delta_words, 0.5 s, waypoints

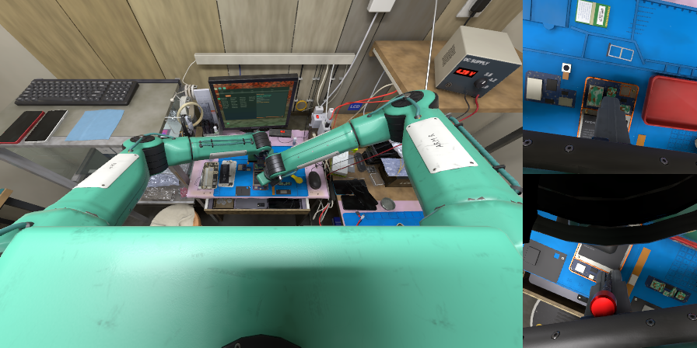R 23 710 367, -15 96 22, 84 1 55, 6. L -3 725 471, -1 98 20, 100 1 0, 0. Base. Head 0 60. Camera 765, 0 87 49, 100 0 0

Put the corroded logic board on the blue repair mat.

R right 2 down 7 near 1 tipaway 0 close 6 L right 2 down 21 cw 1 B500500500
